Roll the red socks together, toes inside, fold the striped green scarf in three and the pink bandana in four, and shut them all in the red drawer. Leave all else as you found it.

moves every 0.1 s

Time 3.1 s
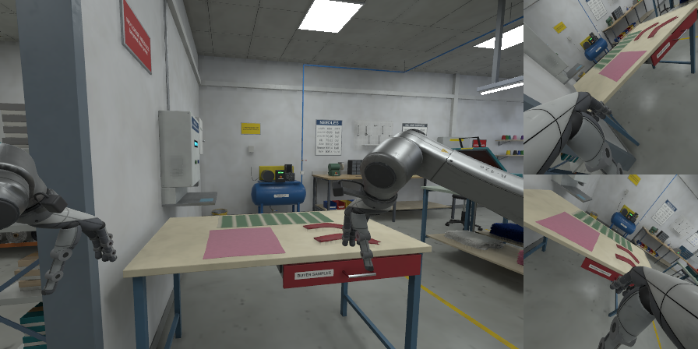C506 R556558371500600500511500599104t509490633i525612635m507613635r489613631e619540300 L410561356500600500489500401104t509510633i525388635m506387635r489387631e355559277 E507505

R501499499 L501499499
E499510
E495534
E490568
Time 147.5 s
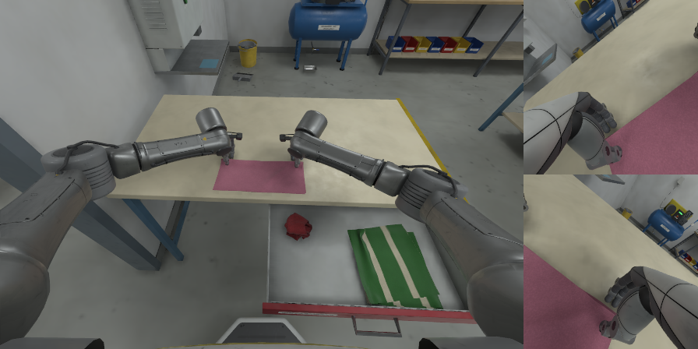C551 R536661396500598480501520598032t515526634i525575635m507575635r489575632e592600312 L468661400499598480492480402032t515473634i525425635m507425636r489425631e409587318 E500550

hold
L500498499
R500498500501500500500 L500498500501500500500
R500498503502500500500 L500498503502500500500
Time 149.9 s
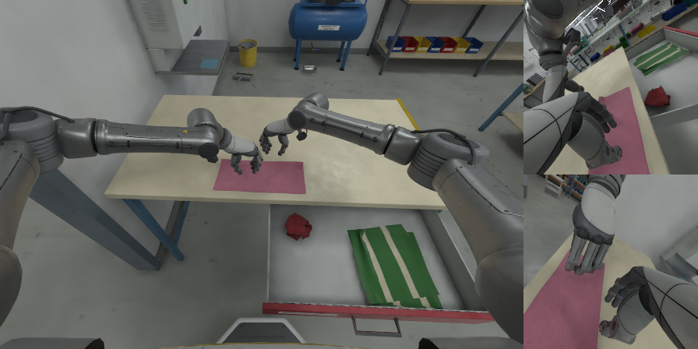C551 R513645394500600501407499536032t515526634i525575635m507575635r489575632e594582320 L489645370500600500404500472032t515473634i525425635m507425636r489425631e395566318 E500550

hold
hold
L501498499500500500500
hold
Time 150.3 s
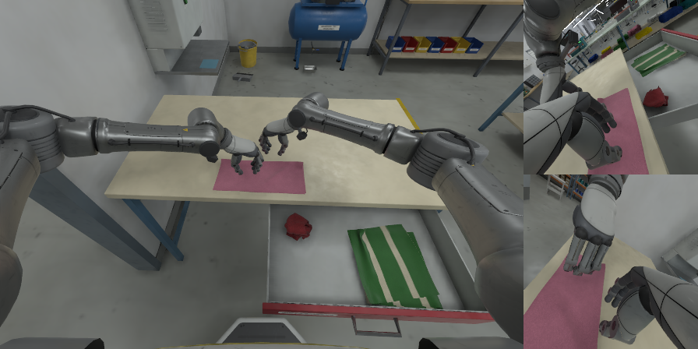C551 R513645394500600500407500536032t515526634i525575635m507575635r489575632e593582320 L489645370500600500404500473032t515473634i525425635m507425636r489425631e395565319 E500550

hold
R501499498
hold
hold
hold
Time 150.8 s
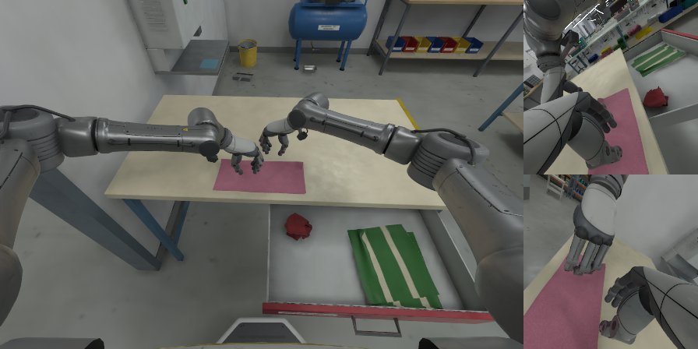C551 R513645394500600500407500536032t515526634i525575635m507575635r489575632e593582320 L489645370500600500404500473032t515473634i525425635m507425636r489425631e395565319 E500550

R498500499500498500500t500497500i500503500m500503500r500504500 L503500498500502500500t499503500i500497500m500497499r500497500
R495502500500497500500t499494500i500507500m500506500r500507500 L505502498500504500500t499507500i500493500m500493499r500493500
R491505501500495500500t499492500i500508500m500508500r500509500 L508504499500507500500t499508500i500492500m500491500r500492500
R488507501499493500500 L511507498500510500500
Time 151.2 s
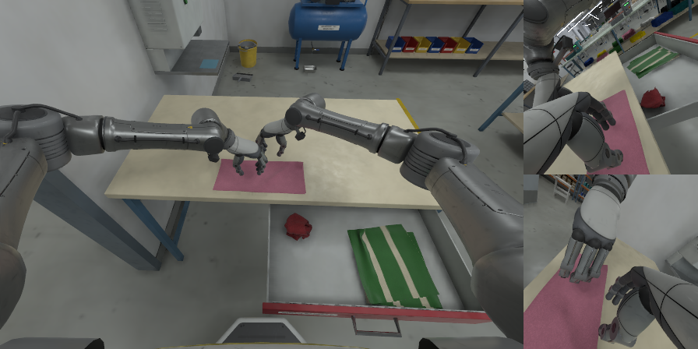C551 R511647395500600500405500532043t514521634i525581635m507581635r489582632e590582321 L491646370500600500402500479044t514479634i525419635m507419635r489419631e398566320 E500550

R485509502499492500500 L514510498500513501500
R483510502500491500500 L516511498500514501500
R484511502500490500500 L516511497499514500500
R486512502500492500500 L513512497499512500500
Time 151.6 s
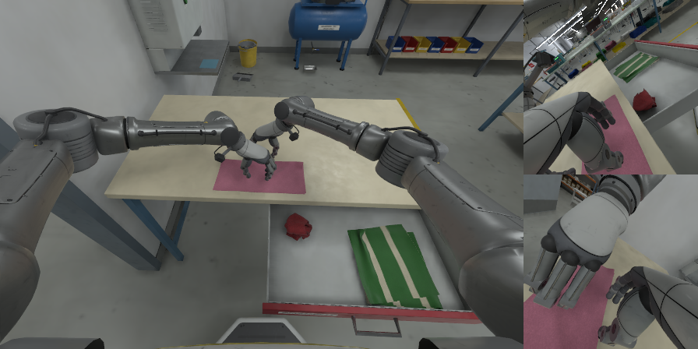C551 R503652396500600499401500517049t513518634i525583635m507584635r489585632e578584324 L498652369500600499400500502049t513482634i525417635m507416635r489416631e407570323 E500550

R489514501500494500500 L509514498500509500500
R494515499500496499500 L506515498500506500500e516512503
R497516499 L504516498
R499516498 L502516499
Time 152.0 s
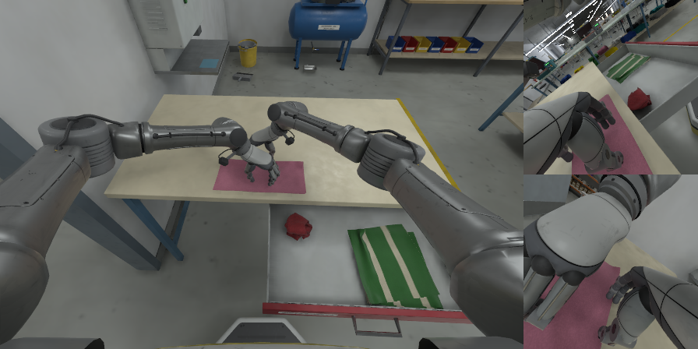C551 R501660397500600498401501512049t513518634i525583635m507584635r489585632e569586324 L501659369500600498400500510049t513482634i525417635m507416635r489416631e413575324 E500550

R500513498 L500514499
R501510498 L500511499
R501505498 L500505499
hold
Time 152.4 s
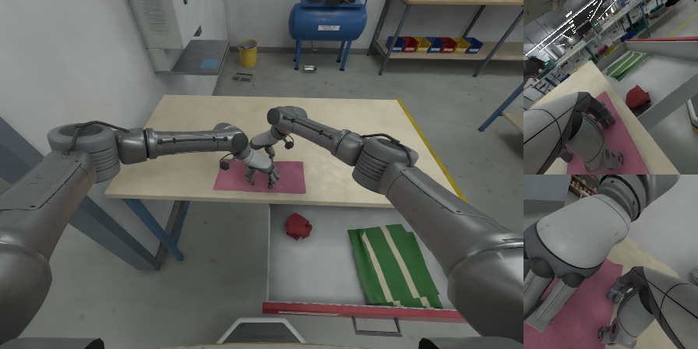C551 R500663397500600499401500512049t513518634i525583635m507583635r489585632e567588324 L501663370500600498400500509049t513482634i525417635m507416635r489416631e414578324 E500550

hold
Rt500501500r500499500 Lt500499500m500501500
Rt501505500i500496500m500497500r500495500 Lt501495500i500503500m500504500r500504500
Rm500496500 L500502499i500504500m500505500
Ri500495500r500494500 Lr500505500
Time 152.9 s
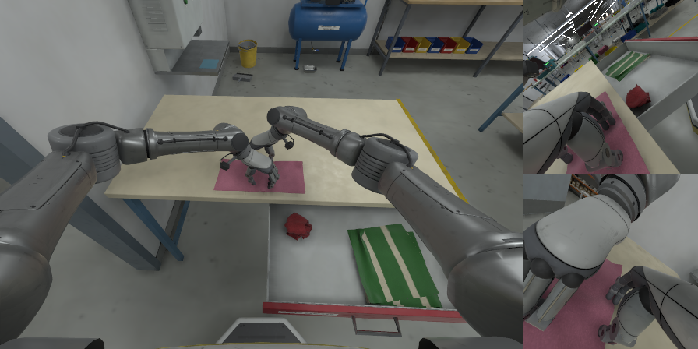C551 R500663397500600499401500512044t514520634i525581635m507581635r489580632e566588324 L501663370500600498400500509043t514478634i525419635m507419635r489420631e414578324 E500550

Rt501504500i500496500m500496500r500494500 Lt501496500i500504500m500505500r500504500
Rt501504500i500496500m500496500r500494500 Li500504500m500505500r500504500
Ri500496500r500494500 Lt501497500r500504500
Rt501504500i500496500m500496500r500494500 Lt501496500i500503500m500505500r500504500
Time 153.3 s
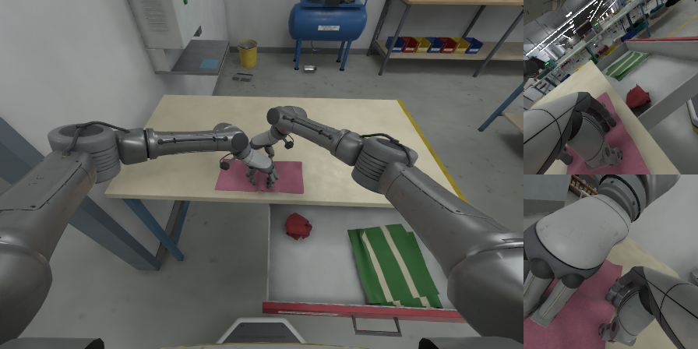C551 R500663397500600499401500512039t514522634i525577635m507577635r489573632e566588325 L501663370500600499400500509036t514476634i525423635m507424635r489425631e414578324 E500550

Rt501504500i500496500r500494500 Li500503500m500505500r500504500
Rt501504500i500496500m500496500r500494500 Lt501496500i500503500m500505500r500504500
Rt501505500i500496500m500496500r500494500 Lt501496500i500503501m500505500r500504500
Rt501505500i500496500m500496501r500494500 Lt501496500i500503501m500505500r500504500
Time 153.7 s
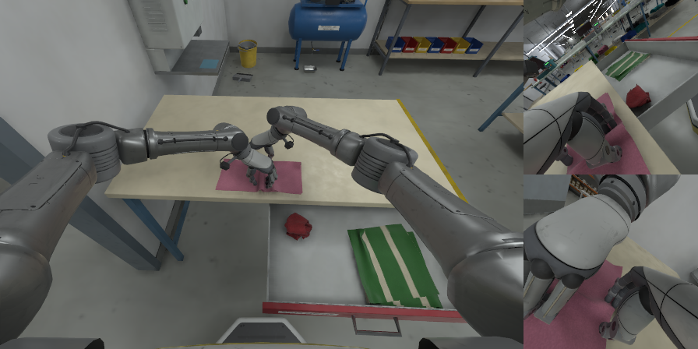C551 R500663397500600499401500512033t514524634i525574635m507573635r489566632e566588325 L501663370500600499400500509030t515473634i525426635m507428635r489429631e414578324 E500550

Rt501505500i500496500m500496501r500494499 Lt501496500i500504500m500505500r500504500
Rt501505500i500496500m500496500r500494499 Lt501496500i500505500m500505500r500504500
Rt501506500i500496500m500495500r500494500 Lt501496500i500505500m500505500r500504500
R501503498t501506500i500496500m500495500 Lt501496500i500505500m500505500r500504500
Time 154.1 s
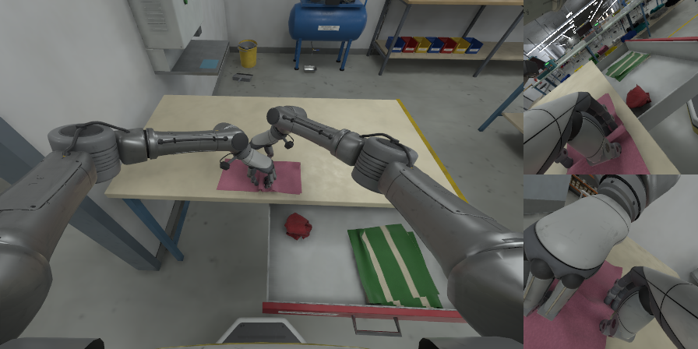C551 R500663397500600499401501512025t515528634i525569635m507568635r489558631e566588325 L501663370500600498400500509020t515468634i525430635m507434636r489434631e414578324 E500550

Rt501507500i500496500m500495500r500495500 Lt501496500i500505500m500506500r500504500
Rt501507500i500496500m500495500r500494500 Lt501496500i500505500m500506500r500504500
Rt500503499i500496500m500495500 Lt501496500i500505500m500506500r500504500
Ri500496500m500495500 Lt501495500i500505500m500506500r500504500
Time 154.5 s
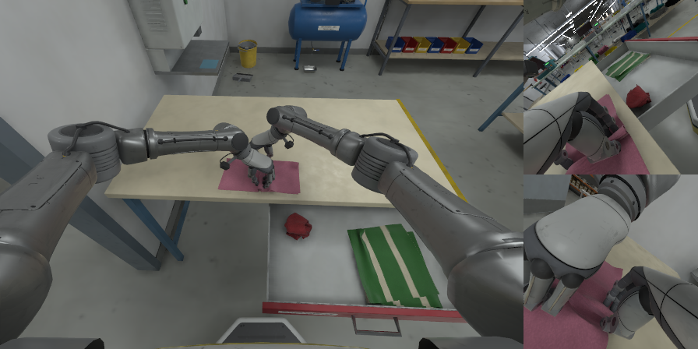C551 R501663398501600499401501512017t515531635i525564635m507563636r489552632e566588325 L501663370500600499400500509011t516465635i525436636m507440636r489439631e414578324 E500550

Ri500496500m500494500 Lt501494500i500505500m500504500r500504500
Ri500496500m500495500 Lt501493500i500506500m499500499r500505500
Ri500496500m500494500 Lt500498499i500506500r500505500
Ri500496500m500494500 Li499507499r500505500
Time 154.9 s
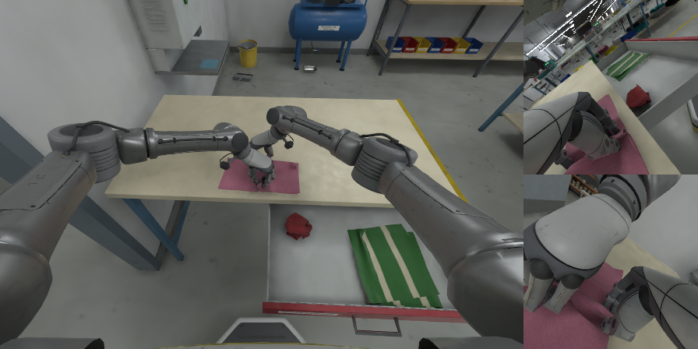C551 R500663397500600499401500512013t515529634i525559635m507557636r489551632e566588325 L501663370500600499400500509007t516464635i526442636m506440635r489445632e414578324 E500550

Ri500495500m499499500 Lt501496499
Ri500495500 Lt501489498i499504498m500502499
R502503498500500500500i500495500 Lt502483496i499506497m500504499
Rt501506499i499498499m500498499 Lt502481494i498508496m500504498
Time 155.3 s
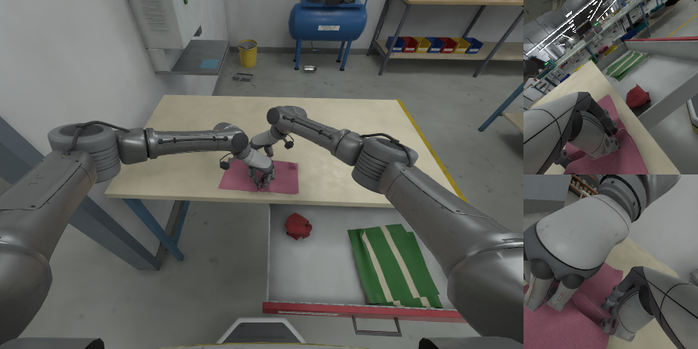C551 R500663397500600499401500512009t515530634i525555636m506556635r489551632e566588324 L501663370500600498400500509002t517461635i525444635m506441635r489446632e414578324 E500550

Rt501511498i498496498m500496499 Lt502483495
Rt502516496i498494497m500495498 L500502498t502484494
Rt501516496i498493497m500495498 Lt502484495
Rt501514496i499492497 Lt502484495
Rt501514496 Lt502484495
Rt501514496 Lt502484495
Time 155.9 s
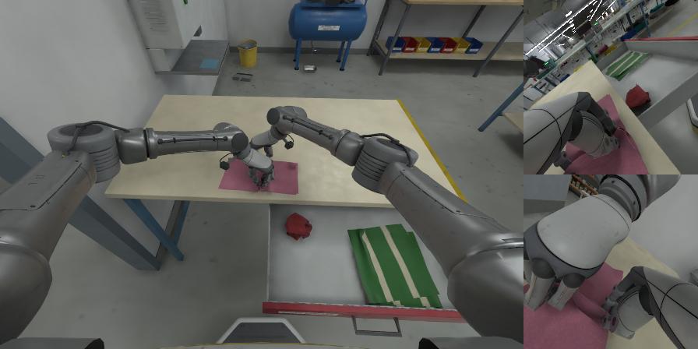C551 R500663397500600499401500512003t516535634i525555635m507554635r489551632e567588324 L501663370500600499400500509001t517460635i525444635m506441634r489446632e414578324 E500550

Rt501514496m499495498 Lt502484495
Rt501514496 Lt502484495
Rt501514496m500494498 L500502498500500501500t502484495m500504499
Rt501514496m500494498 Lt502484495
Rt501514496i498492497 Lt502484495
R501503498t501515496 Lt502484494
Rt501515496 Lt502484494r500502499
Rt501515496 Lt502484494
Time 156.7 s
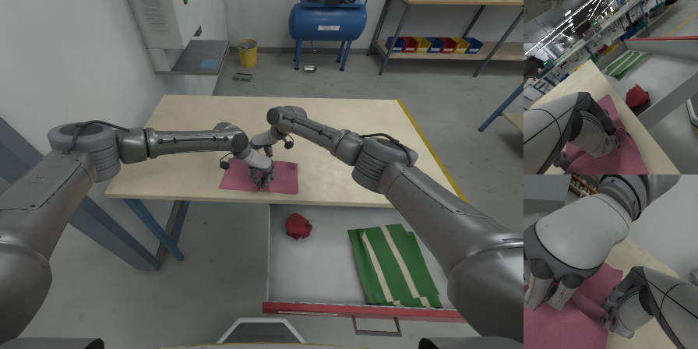C551 R500663397500600499401500512003t516535634i525554635m507554636r489551632e566588324 L501663370499600499400499509001t517459635i525444635m506441635r489446632e414578324 E500550

R501503498500500499500t501515496 Lt502484494
Rt501515495i497492497m499494497 Lt502484494
Rt501516495 Lt502484494
Rt501516496 Lt502484494
Rt501516496 Lt502484494
Rt502516496i499491497 Lt502484494
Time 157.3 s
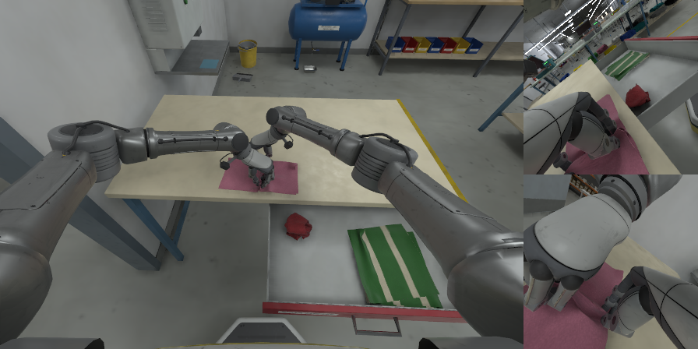C551 R500663397501600499401501512002t516535635i524554636m506554636r489551632e566588325 L501663370499600499400499509001t517460634i525444635m506442635r489447632e414578324 E500550

Rt502516495m500493498 Lt502484495
Rt502516495 L500502498500500501500t502484495
Rt502517495i497491496 Lt502484494
Rt502518495i497491496 Lt502484494
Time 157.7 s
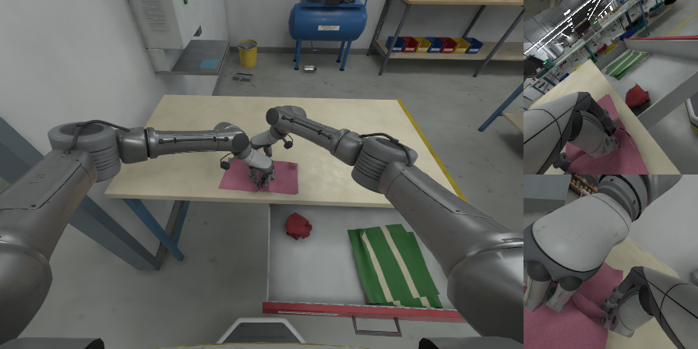C551 R500663397501600499401501512002t516535635i525553635m507553636r489551632e566588325 L501663370499600499400499509001t517460634i525444635m506442635r489447632e415578325 E500550

Rt502518495 Lt502484494
R502503498t502518495 Lt502484494
R502502498t502518495 L500501499t502484495
R502497498t502518495e497495503 L500496499t502484495
R502490498t502517495 L500488498t502484495
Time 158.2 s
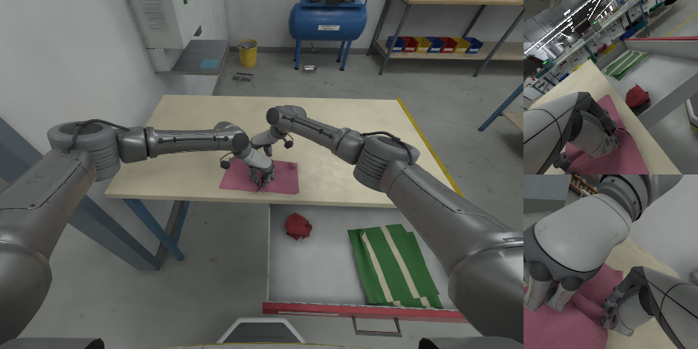C551 R500662397501600499401501512002t516536635i525553635m507554637r489551632e567587325 L501662370498600499400499509000t517459634i525444635m506442635r489447632e415577324 E500550

R502483498t502517494 L500481498t502484494
R501477497t502517494 L500476498t502484494r500501500
R501477497t502517494 L500478498t502484494
R501483498t502517495 L499484498t502484495e499491502
